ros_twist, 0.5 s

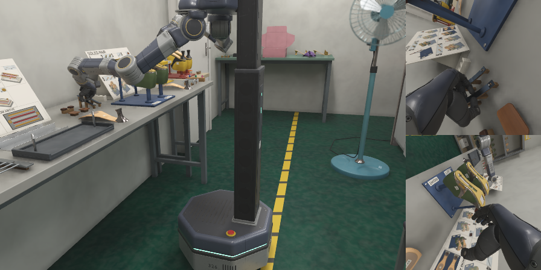R 463 -308 1123, 50 0 -86, 0 100 0, 70, tips 15 4 124, 21 89 125, 4 89 125, -13 90 122, -27 90 109. L 679 189 883, 48 0 -87, 0 100 0, 1, tips 17 -34 106, 19 -57 107, 6 -44 68, -9 -40 60, -21 -39 55. Base. Camera -379 1421 1203, 31 -89 -32, -95 -32 -3

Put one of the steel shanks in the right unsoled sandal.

right_twist: {linear: {x: 0.000, y: 0.000, z: 0.000}, angular: {x: 0.00, y: 0.00, z: 0.00}}
right_gripper: {position: 0.070}
right_thumb: {thumb_x: 0.000, thumb_y: 0.000, thumb_z: 0.000}
right_index: {index_x: 0.000, index_y: 0.000, index_z: 0.000}
right_middle: {middle_x: 0.000, middle_y: 0.000, middle_z: 0.000}
right_ring: {ring_x: 0.000, ring_y: 0.000, ring_z: 0.000}
right_little: {little_x: 0.000, little_y: 0.000, little_z: 0.000}
left_twist: {linear: {x: 0.001, y: 0.000, z: 0.041}, angular: {x: 0.00, y: 0.00, z: 0.00}}
left_gripper: {position: 0.000}
left_thumb: {thumb_x: 0.001, thumb_y: -0.002, thumb_z: 0.000}
left_index: {index_x: 0.000, index_y: 0.004, index_z: 0.001}
left_middle: {middle_x: 0.000, middle_y: -0.002, middle_z: -0.003}
left_ring: {ring_x: -0.002, ring_y: -0.003, ring_z: -0.004}
left_little: {little_x: -0.001, little_y: -0.003, little_z: -0.003}
cmd_vel: {linear: {x: 0.000, y: 0.000}, angular: {z: 0.000}}
